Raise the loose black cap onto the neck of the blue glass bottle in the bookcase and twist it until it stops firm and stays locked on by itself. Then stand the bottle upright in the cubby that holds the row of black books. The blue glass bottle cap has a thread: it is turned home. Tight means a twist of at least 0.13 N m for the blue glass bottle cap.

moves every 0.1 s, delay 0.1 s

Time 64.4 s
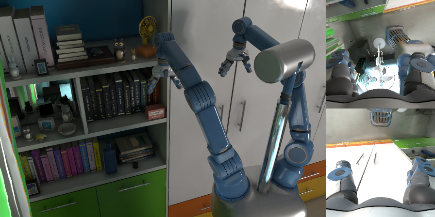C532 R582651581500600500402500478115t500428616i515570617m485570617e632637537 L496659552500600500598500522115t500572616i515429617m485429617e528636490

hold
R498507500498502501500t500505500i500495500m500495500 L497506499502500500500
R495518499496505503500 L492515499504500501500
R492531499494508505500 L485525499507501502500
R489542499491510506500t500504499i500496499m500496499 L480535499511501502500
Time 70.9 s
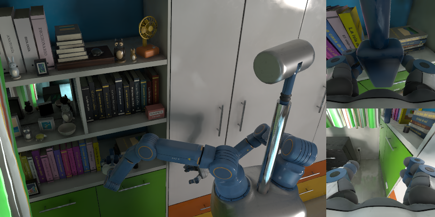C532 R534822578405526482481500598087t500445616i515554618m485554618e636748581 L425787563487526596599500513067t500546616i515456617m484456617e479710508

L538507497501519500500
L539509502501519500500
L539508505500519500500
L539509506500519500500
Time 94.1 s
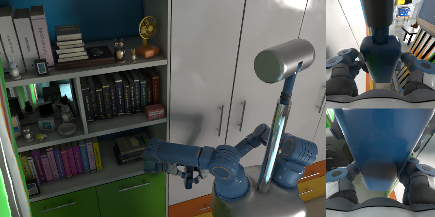C532 R534822578405526482481500598067t500454616i516543617m485543617e634748581 L528808576595526518519500402083t500553616i515447618m484448618e486729524

Lt500496500i500504500m500504500
L501499500t500497500i500508500m500508500
Lt500504500i500510500m500503500
Lt500493499i500504499m500505499
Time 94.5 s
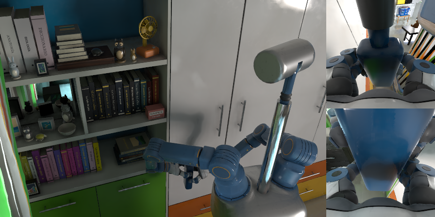C532 R534822578405526482481500598067t500454616i515543617m485543617e634748581 L530808577595526518519500402071t500548616i515454618m484454618e487730525

Lt500482496i500509498m500511498
Lt500472493i500515497m500518497
Lt500474493i500517497m501518497
Rt500520496i501484497m500484497 Lt500473492i500520495m501521495
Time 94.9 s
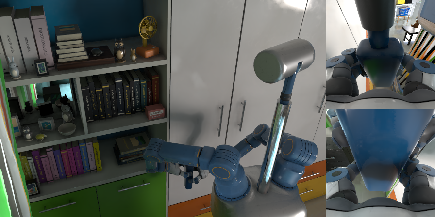C532 R534822578405526482481500598067t500454616i515543617m485543617e634748581 L530808577595526518519500402067t500545615i515456617m484456617e487730525

R501499499t500507499i500494499m500494499
R502499499t500499500i501500500m501500500
Rt500499500i500501500m500501500
Rt500498500i500501500m500501500
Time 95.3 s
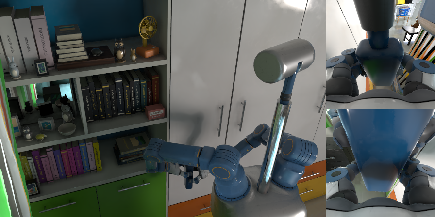C532 R534822578405526482481500598069t500453616i515544617m484544617e635748581 L530808577595526518519500402067t500545615i515456617m484456617e487730525

Rt500498500i500501500m500502500
R502500500t500494500i501506500m501506500 L498499499
R510500501t500489500i501512500m501513500 L488498497
R520500503i501513500 L477495495
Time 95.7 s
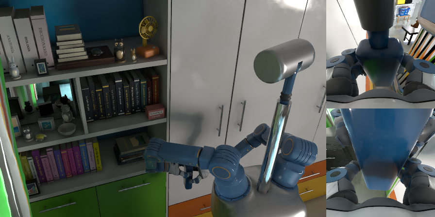C532 R535822578405526482481500598077t500449616i515548617m484548617e635748581 L529808577595526518519500402067t500545615i515456617m484456617e487730525

R528499505i500509500 L468486493500496500500
R532499506i500504500 L464475492500490500500
R528500505m500501500 L466466492500486500500
R521500503 L469460493500483500500
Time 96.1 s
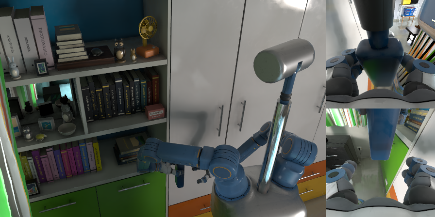C532 R548822580405526482481500598095t500441616i516558618m485558617e643746582 L514801574592526528529500404067t500545615i515456617m484456617e483725519

R511499501 L471458494500482500500
L472459494500482500500
L472459494501481500500
L471459493501481499500
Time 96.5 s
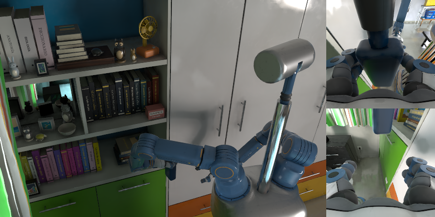C532 R552822581405526482481500598096t500440616i516559618m485558617e647745583 L502783571581527552554500416067t500545615i515456617m484456617e478707504

L471459493500482499500
L472458494500482500500
L472458494500482500500
L472459494500482500500
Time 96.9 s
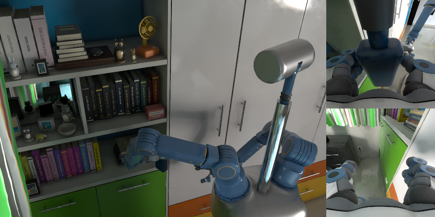C532 R551822581405526482481500598096t500440616i516559618m485558617e647745583 L489764569563526573576500435067t500545615i515456617m484456617e479690491

L472459494501482500500
L472459494501481500500
L473459494500481500500
L473458494500482500500
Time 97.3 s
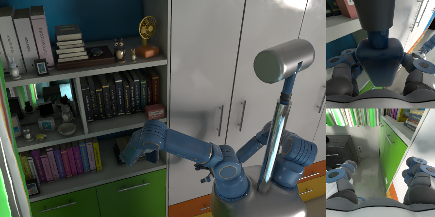C532 R551822581405526482481500598096t500440616i516559618m485558617e647745583 L476747566539526588591500459067t500545615i515456617m484456617e485674482

L472458495501482500500i502520496
L472459495501482500500
L472459494500482500500
L472459494500481500500
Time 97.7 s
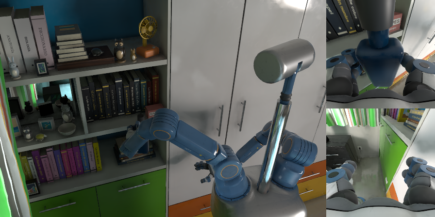C532 R551822581405526482481500598096t500440616i516559618m485558617e647745583 L464729564513526595599500486067t500545615i515456617m484456617e496659478

L473459495501481500500
L473459494501482500500
L472458494500482500500
L472459497500482500500
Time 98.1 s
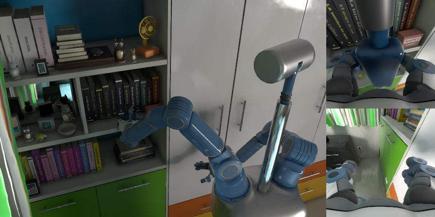C532 R552822581405526482481500598096t500440616i516559618m485558617e647745583 L451711561486526596599500514067t500545615i515456617m484456617e508647479

L473464510501485500500
L475470523500489501500
L478481533500494500500
L482491538
